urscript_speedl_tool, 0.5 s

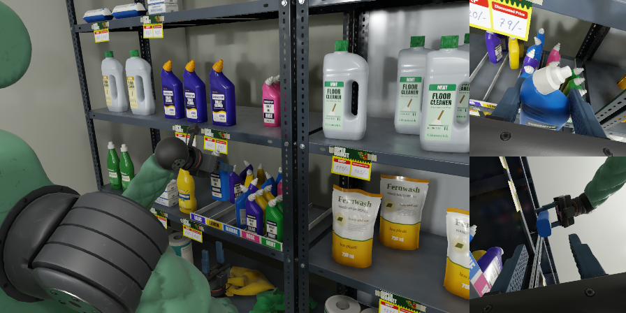R -109 644 1102, 0 -100 0, -64 0 -77, 55. L -60 365 1104, 57 44 70, 77 0 -63, 55. Base. Camera 642, -2 29 96, 100 6 0

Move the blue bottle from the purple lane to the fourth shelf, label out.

speedl(in_tool([-0.001, -0.001, 0.001, 0.00, 0.00, 0.00]), a=5) # right
rq_move(128) # right
speedl(in_tool([0.226, 0.055, -0.056, 0.00, 0.00, 0.00]), a=5) # left
rq_move(147) # left
set_base([0.000, 0.000, 0.000])
